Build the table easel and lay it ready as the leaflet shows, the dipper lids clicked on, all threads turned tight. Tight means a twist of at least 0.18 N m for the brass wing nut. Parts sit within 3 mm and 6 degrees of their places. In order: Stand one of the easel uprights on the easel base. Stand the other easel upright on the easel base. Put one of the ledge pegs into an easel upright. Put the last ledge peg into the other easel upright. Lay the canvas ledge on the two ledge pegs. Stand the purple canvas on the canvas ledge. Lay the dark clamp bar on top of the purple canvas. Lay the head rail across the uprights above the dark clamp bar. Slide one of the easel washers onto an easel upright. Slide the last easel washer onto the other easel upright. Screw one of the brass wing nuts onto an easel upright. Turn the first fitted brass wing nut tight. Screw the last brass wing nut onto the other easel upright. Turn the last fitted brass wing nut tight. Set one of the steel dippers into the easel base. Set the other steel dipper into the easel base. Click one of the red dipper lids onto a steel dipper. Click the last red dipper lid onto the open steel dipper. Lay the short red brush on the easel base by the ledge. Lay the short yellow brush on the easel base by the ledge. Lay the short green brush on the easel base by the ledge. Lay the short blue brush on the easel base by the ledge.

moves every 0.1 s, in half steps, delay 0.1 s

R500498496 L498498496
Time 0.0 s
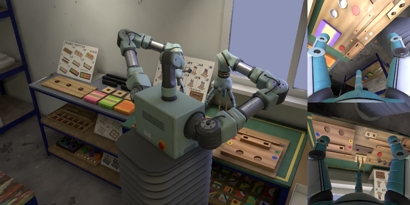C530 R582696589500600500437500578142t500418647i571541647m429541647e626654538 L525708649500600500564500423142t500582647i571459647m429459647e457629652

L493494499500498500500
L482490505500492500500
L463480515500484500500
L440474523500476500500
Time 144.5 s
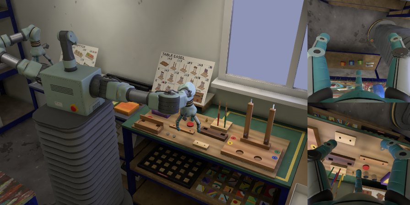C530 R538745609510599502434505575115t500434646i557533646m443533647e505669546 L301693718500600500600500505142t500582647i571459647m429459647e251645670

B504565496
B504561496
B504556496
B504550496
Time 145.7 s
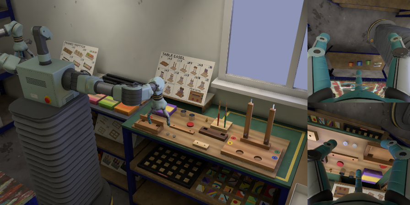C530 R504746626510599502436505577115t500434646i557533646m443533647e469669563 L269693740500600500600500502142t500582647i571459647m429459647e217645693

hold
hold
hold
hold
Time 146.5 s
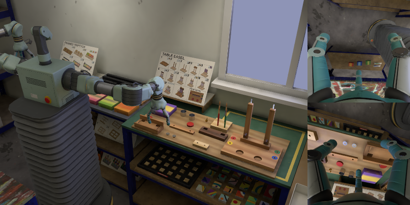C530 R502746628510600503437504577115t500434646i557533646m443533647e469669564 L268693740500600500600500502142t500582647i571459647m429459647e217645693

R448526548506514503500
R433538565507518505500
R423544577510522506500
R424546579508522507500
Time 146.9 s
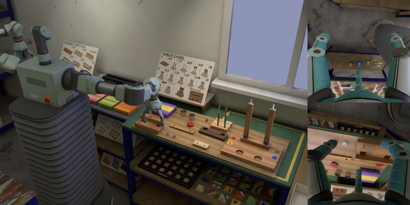C530 R493752637508600505444500583115t500434646i557533646m443533647e473672569 L268693740500600500600500502142t500582647i571459647m429459647e217645693

R431540570507520505500
R446532556506516503500
R460522539506512503500
R477512521
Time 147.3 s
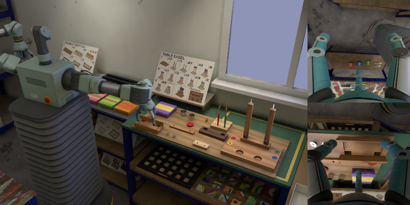C530 R483758648506599508453496588115t500434646i557533646m443533647e478676577 L268694740500600500600500502142t500582647i571459647m429459647e217645693

hold
hold
hold
hold
R500506500
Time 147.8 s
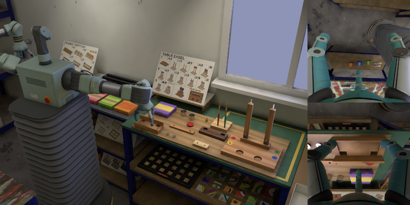C530 R482759649506599509454495589115t500434646i557533646m443533647e478676578 L268693740500600500600500502142t500582647i571459647m429459647e217645693

R497516499
R497534499
R497548499500498500500
R497554499
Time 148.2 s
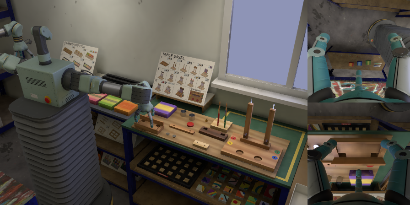C530 R482763649505599509454495589115t500434646i557533646m443533647e479677579 L268693740500600500600500502142t500582647i571459647m429459647e217645693

R499550498
R499536498500500500500
R499522498
R499510498
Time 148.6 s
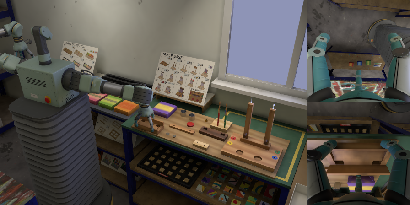C530 R482770649505599509454495588115t500434646i557533646m443533647e480679582 L268693740500600500600500502142t500582647i571459647m429459647e217645693

hold
hold
hold
Rt500507500i495497500m505498500
hold
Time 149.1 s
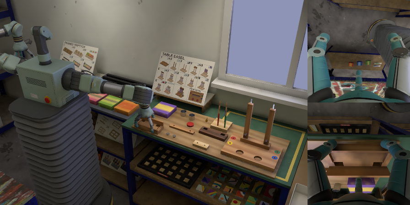C530 R482771649505599509454495588112t500436646i556532646m444532647e480680582 L268693740500600500600500502142t500582647i571459647m429459647e217645693

Ri495497500m505497500
Rt500501500i495497500m504497500
Ri495497500m504497500
Rt500502500i495497500m500499500
Rt500504500i500500501
Rt500504500
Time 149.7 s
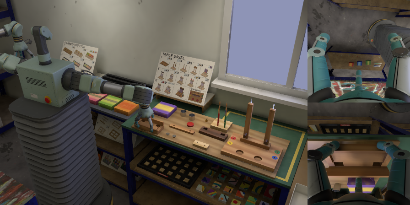C530 R482771649505599509454495588101t500442646i550528647m447530646e480680582 L268693740500600500600500502142t500582647i571459647m429459647e217645693

Rt500504500m501500500
Rt500504500i500501500
hold
Rt500504500
hold
Rt500499500
Rt500504501i493496500m509494501
Rt500510500i485492499m516490500
Rt500514499i482490498m520488499
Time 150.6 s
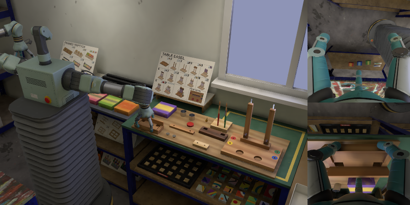C530 R482771649505599509454495589097t500445647i548527647m448530647e480680582 L268693740500600500600500502142t500582647i571459647m429459647e217645693

hold
Rt500513499i486496499m522487498
R499494498i488500499m521487498
R499486498m521486498
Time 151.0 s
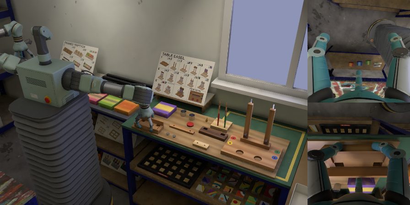C530 R482771649505599508454495589088t500449647i542519646m449531646e480680582 L268693740500600500600500502142t500582647i571459647m429459647e217645693

R499476498t500510499i488502499
R499464498
R499452498i488503499m520485499
R499450498
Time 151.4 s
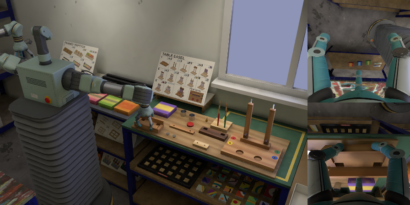C530 R482768649505600509454495589087t500451647i541519646m448531646e479678581 L268693740500600500600500502142t500582647i571459647m429459647e217645693

R497456499i487504499m521484499
R497470499
R500482500
Ri490497498m523487498
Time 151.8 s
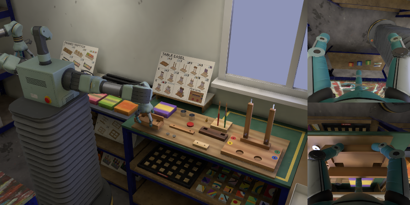C530 R482762649505599509454495589087t500451647i540520646m447530647e479677579 L268693740500600500600500502142t500582647i571459647m429459647e217645693

hold
hold
Ri489501499
hold
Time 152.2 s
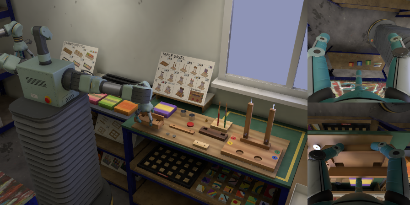C530 R482761649505599509454495588086t500452647i541517646m448531646e479677579 L268693740500600500600500502142t500582647i571459647m429459647e217645693

hold
R499492498 L499494498
R499480498i488503499m521485499e500486500 L499482498e501484502
R499460498e499470498 L497464499e501466502
R497442499e499452498 L496444497e503448501
R497434499e499444498 L496436497e501442502
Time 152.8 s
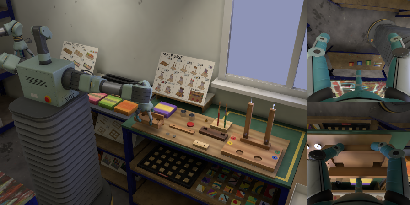C530 R482758649505600509454495589086t500452647i540518646m447530646e478673579 L268690740500600500600500502142t500582647i571459647m429459647e217640693

R496434497e500442500 L498436496e501440502
R499436498e500442500 L499438498e502440504
R499440498e501442502 L499442498e502442504
R499444498e502444504 L499448498e499446503
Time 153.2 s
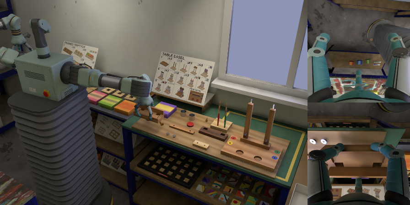C530 R482748649505599509454495588086t500452647i540518646m447530647e478664578 L268680740500600500600500502142t500582647i571459647m429459647e217631693

R499456498i488503499e503448505 L499458498e497454504
hold
hold
hold
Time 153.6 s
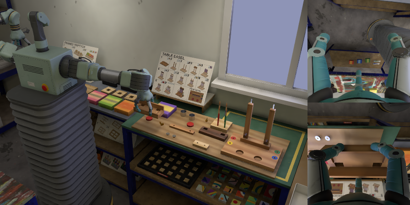C530 R482741649505599509454495589086t500452646i540518646m447530647e479657579 L268673740500600500600500503142t500582647i571459647m429459647e217625693

hold
L496496497
Ri488504498
hold
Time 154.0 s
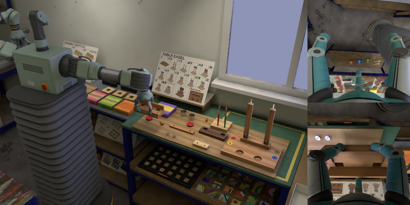C530 R482741649505599509454495588086t500452646i539518646m447530647e479657579 L268673740500600500600500502142t500582647i571459647m429459647e217625693

B500498500
B500493499
B500485498
B500477497
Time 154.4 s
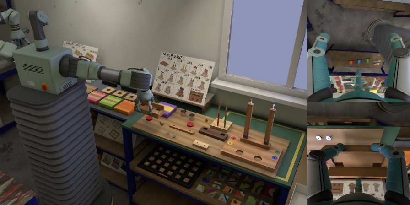C530 R483741648506599508454495589086t500452646i539519646m446530647e481657577 L270674740501600500600499502142t500582647i571459647m429459647e220625692

B500469496
B500462494
B499455494
R501496497 B499450493
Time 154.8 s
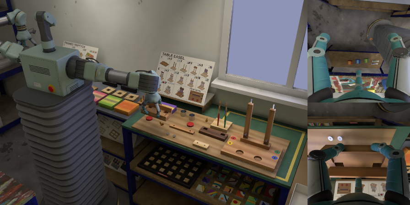C530 R498741638505600508455495589086t500452646i539519646m446530647e494657568 L286674733500600500600500501142t500582647i571459647m429459647e234625687

B499445492
B500441492
B500437492
B499435491
